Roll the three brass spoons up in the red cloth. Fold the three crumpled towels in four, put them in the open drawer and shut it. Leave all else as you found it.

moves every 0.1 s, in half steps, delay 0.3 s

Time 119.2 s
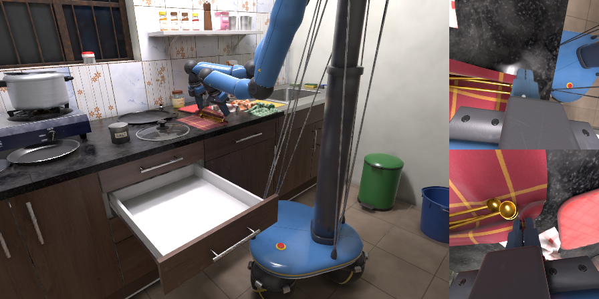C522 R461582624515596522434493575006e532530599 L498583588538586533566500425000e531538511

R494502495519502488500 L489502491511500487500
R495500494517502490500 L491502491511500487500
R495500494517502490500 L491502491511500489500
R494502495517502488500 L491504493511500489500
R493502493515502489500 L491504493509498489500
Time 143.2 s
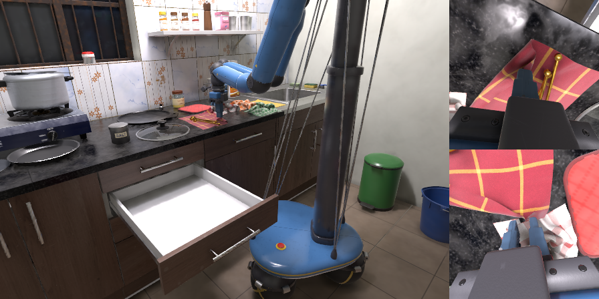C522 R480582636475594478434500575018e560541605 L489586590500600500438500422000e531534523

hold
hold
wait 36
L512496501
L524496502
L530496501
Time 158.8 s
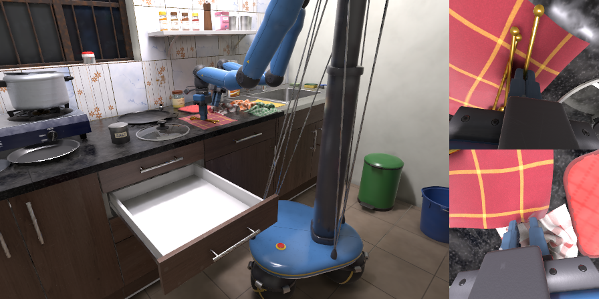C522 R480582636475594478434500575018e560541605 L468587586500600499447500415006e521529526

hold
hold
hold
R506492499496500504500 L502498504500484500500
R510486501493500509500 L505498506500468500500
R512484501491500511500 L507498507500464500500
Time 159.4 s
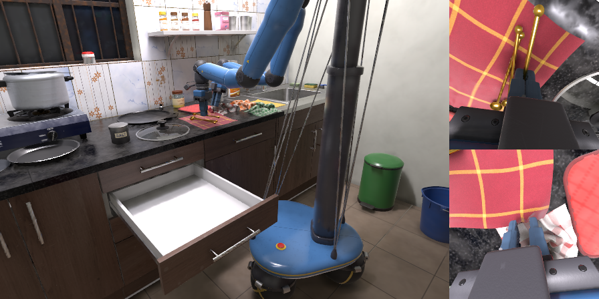C522 R480582636475594478434500575018e560541605 L468583586500600499447499415006e521529526

R512484499491500511500 L507498507500464500500
R512484499493500509500 L507498507500464500500
R512482501493500509500 L507498507500464500500
R512484501491500509500 L507498507500464500500
R512484501491500509500 L506496505502464500500
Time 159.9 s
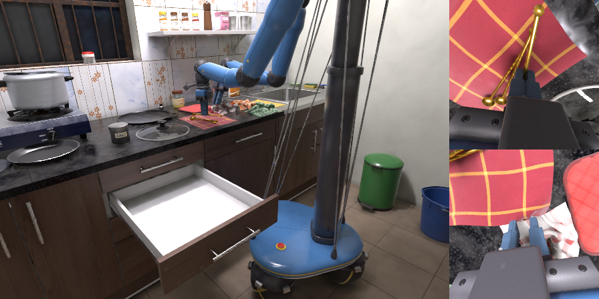C522 R482579636468590472434500575018e563542605 L469583588500600499471499404006e521528527

R512484499491500511500 L506496505502464500500
R512482499491500511500 L507498507500464500500
R510482501491500509500 L505498508500464500500
R510484501491500509500 L505498508500464500500
R512484501491500511500 L507498507500464500500
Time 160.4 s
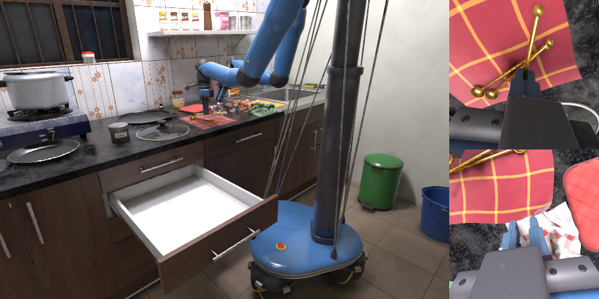C522 R485575636460585465434500575018e567542604 L471582590500600500506500400006e521528527

R512484499493500511500 L507498507500464500500
R512484499493500509500 L506498505500464500500
R512484501491498509500 L506498505500464500500
R508490501 L505498508500464500500
L505500508500462500500
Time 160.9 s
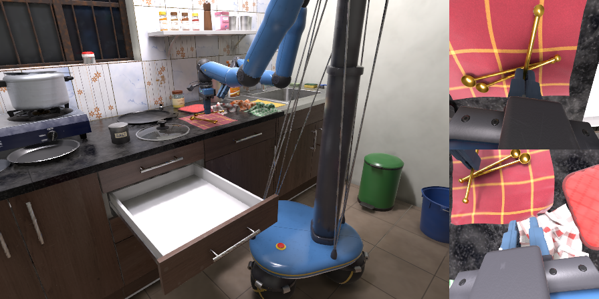C522 R488570637452577459435499576018e570543604 L473582592500600500540500408006e522528529

L505502508500462500500
L505504506500464500500
L506504505500464500500
L507502507500464500500
L507502507500464500500
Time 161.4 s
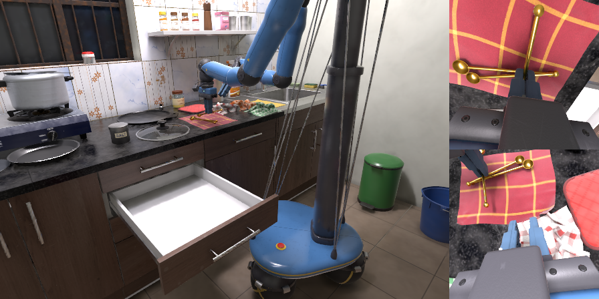C522 R490568637449573455434500575018e570543604 L474582594500600500570500429006e522527530

L505502508500464500500
L505502508500462500500
L505502508500462500500
L506502505500464500500
L506502505500464500500
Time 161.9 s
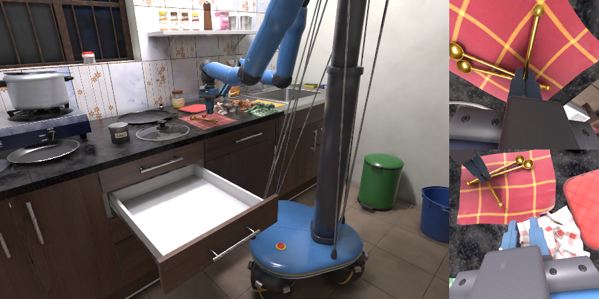C522 R490568637449573455434500575018e570543604 L476583596500600500591500458006e522527531

L506504505500464500500
L505502508500462500500
L505502508500462500500
L507504507500464500500
L506504505500464500500
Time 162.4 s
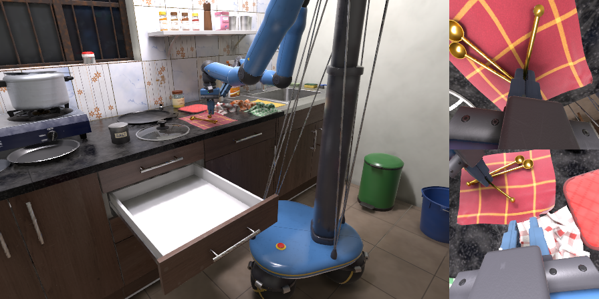C522 R490568637449573455434500575018e570543604 L477584598500600500600500493006e523527532

L505502506500464500500
L505502506500464500500
L506502505500464500500
L505508506500470500500
L502516504500478500500
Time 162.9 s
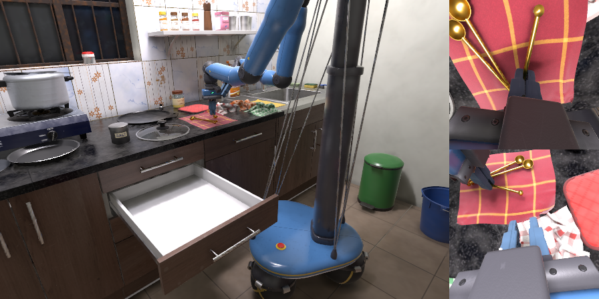C522 R490568637449573455434500575018e570543604 L479585600500600500596500529006e523526533

L500518502500480500500
L500516502500482500500
L500508502502490500500
hold
L500500500500500500500
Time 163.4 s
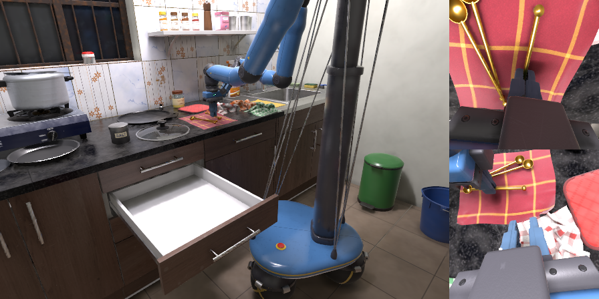C522 R490568637449573455434500575018e570543604 L480589601500600500584500554006e523525534

hold
hold
L502502498
L502506498
L502510500
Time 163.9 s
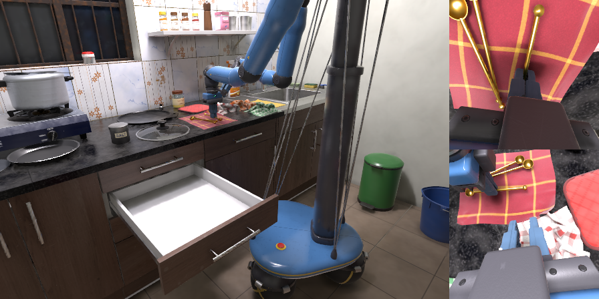C522 R490568637449573455434500575018e570543604 L480590601500600500582499557006e523525534

L500508500500500502500
L500504500
hold
hold
hold
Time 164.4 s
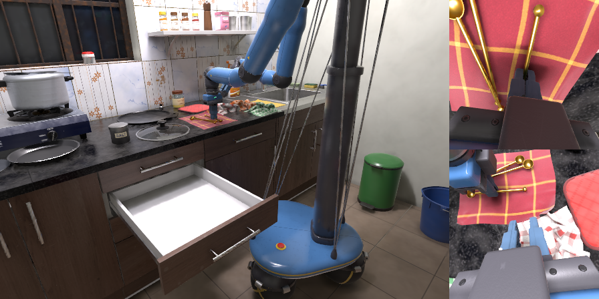C522 R490568637449573455434500575018e570543604 L480592601500600500582500557006e523525534

L500500500500500500510
L500500500500500500509
L500498500
hold
hold
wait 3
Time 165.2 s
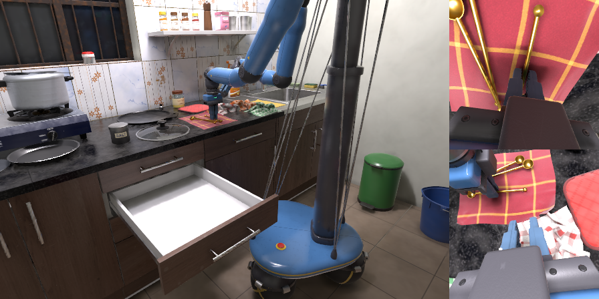C522 R490568637449573455434500575018e570543604 L480592601500600500582500557015e523525534

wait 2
L500498500
L500490500
L500478500
L500474500
L500478496498498500506
L494486482498486500500
L491494467500474500500
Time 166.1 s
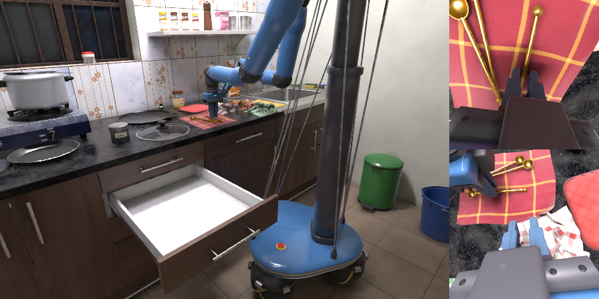C522 R490568637449573455434500575018e570543604 L480589601500600500582500557015e523526534

L488498457500468498500
L488498455500468498500
L488498457500468500500
L489498461500470500500
L492500477500482500500
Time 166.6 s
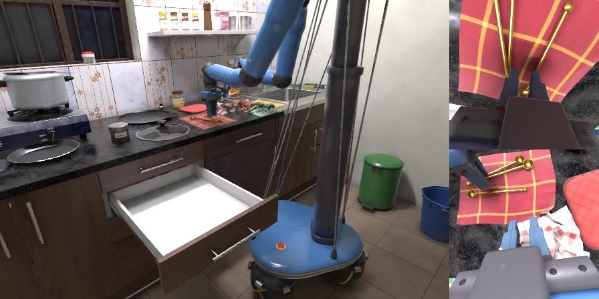C522 R490568637449573455434500575018e570543604 L478586594500600500569500572021e524528529

hold
hold
hold
L502504502
L502510502
L502514500
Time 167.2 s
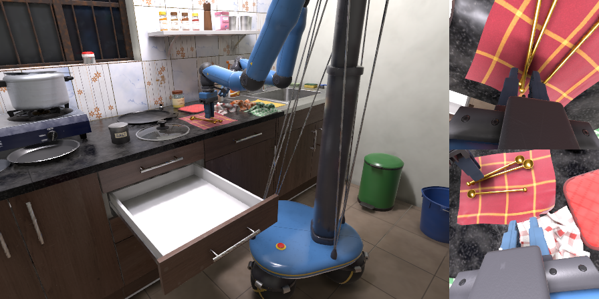C522 R490568637449573455434500575018e570543604 L475586587500600500555500583021e525531524

L500514500
L502514500
L500512502
hold
hold
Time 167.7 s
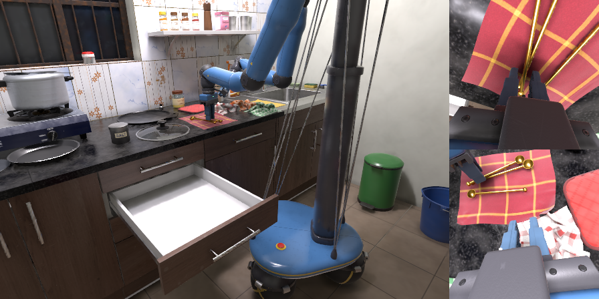C522 R490568637449573455434500575018e570543604 L476589587500600500556500583021e525531524

L502500500
hold
hold
hold
L500500500500500500493
hold
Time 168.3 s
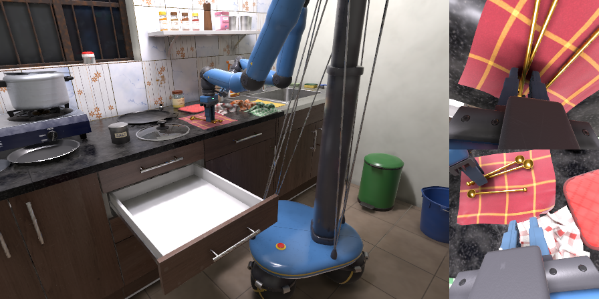C522 R490568637449573455434500575018e570543604 L476591587500600500556500583021e525531524

hold
hold
L500498498500500500495
hold
L500500500500500500497
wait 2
